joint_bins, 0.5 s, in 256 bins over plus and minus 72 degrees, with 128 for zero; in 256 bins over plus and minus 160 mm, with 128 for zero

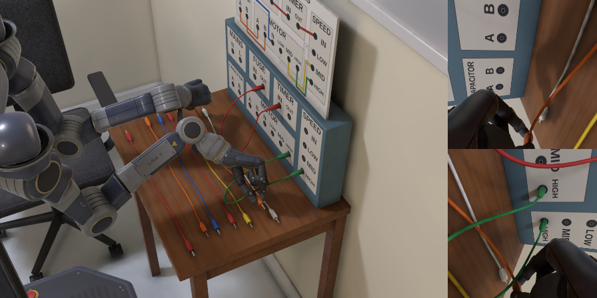R joints -39 30 27 83 -58 -73 -7, 567 -215 56, 0 -72 -70, 100 0 0, 0, tips 15 37 125, 16 59 127, 6 44 65, -10 41 58, -21 40 52. L joints -17 26 -6 84 -47 -83 0, 560 201 55, 2 71 -70, -100 2 0, 1, tips 15 -35 124, 16 -58 126, 7 -44 65, -10 -41 58, -21 -40 53. Torso joints 527. Base. Camera 137 -1064 1120, 27 67 -69, 91 -41 -3

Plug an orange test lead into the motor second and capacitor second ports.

126 130 131 130 129 127 125 0 128 128 128 128 128 128 128 128 129 127 129 128 128 128 128 127 130 128 130 129 125 127 0 128 128 128 128 128 128 128 128 128 128 127 128 128 127 128 128 128 128 128
